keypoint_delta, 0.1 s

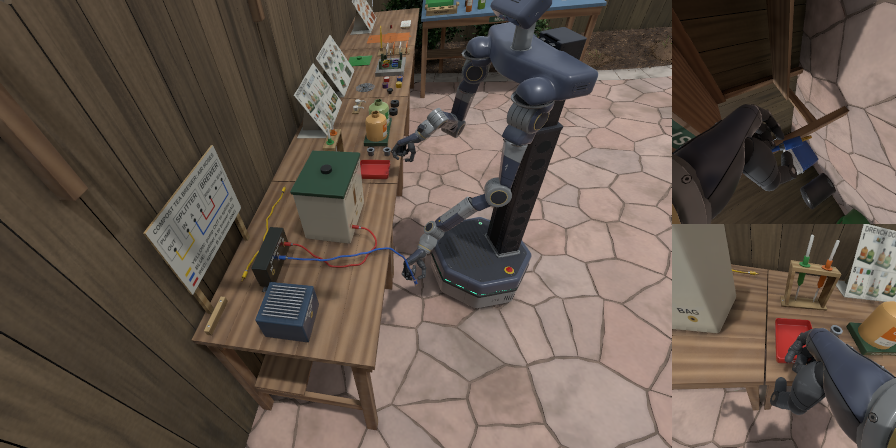R 169 959 1311, -24 90 -37, -84 0 55, 15, tips 17 26 107, 17 68 108, 6 44 74, -10 40 66, -22 39 60. L 170 1294 890, 2 54 -84, 98 -20 -10, 10, tips 18 -29 107, 18 -64 108, 7 -43 73, -10 -40 63, -21 -39 58. Base. Camera 1868, -10 71 70, 99 14 0

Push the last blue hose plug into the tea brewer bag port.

R500500500504500498497500503t500500500i500500501m500500500r500500500l500500500 L500500500496501501504499500t500500500i500500500m500500501r500500502l500500502
